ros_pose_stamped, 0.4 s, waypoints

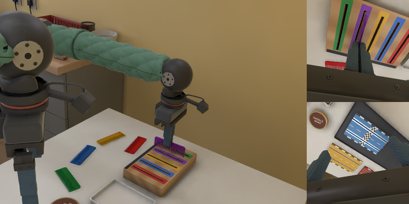R 607 -609 265, 0 0 -100, 0 -100 0, 110. L 946 -292 82, -1 0 -100, -70 -71 1, 2. Camera 661 -1048 613, 26 85 -45, 96 -25 8
right_pose: {position: {x: 0.6068, y: -0.6094, z: 0.2648}, orientation: {x: -1.000, y: 0.000, z: 0.001, w: 0.000}}
right_gripper: {position: 0.1100}
left_pose: {position: {x: 0.9465, y: -0.2924, z: 0.0823}, orientation: {x: 0.925, y: -0.379, z: -0.003, w: 0.002}}
left_gripper: {position: 0.0018}

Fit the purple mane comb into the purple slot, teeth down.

right_pose: {position: {x: 0.6066, y: -0.6092, z: 0.2650}, orientation: {x: -1.000, y: 0.000, z: 0.000, w: 0.000}}
left_pose: {position: {x: 0.9482, y: -0.2922, z: 0.0740}, orientation: {x: 0.910, y: -0.414, z: 0.002, w: 0.001}}
left_gripper: {position: 0.0005}
